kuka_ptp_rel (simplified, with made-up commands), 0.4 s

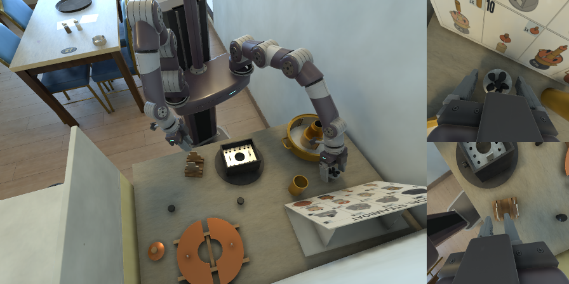R joints 33 -3 24 130 39 33 -121, 311 -261 150, 21 27 -94, 81 -59 1, 28. L joints 2 71 -8 65 6 25 -10, 707 205 47, 46 -2 -89, -6 -100 0, 84. Torso joints 646. Base. Camera 795 -389 877, -50 26 -83, 52 85 -5

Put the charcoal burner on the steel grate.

L: PTP_REL {A1 0.19, A2 -0.20, A3 0.14, A4 0.37, A5 1.19, A6 -0.40, A7 -1.07}
L: GRIP(22.0)
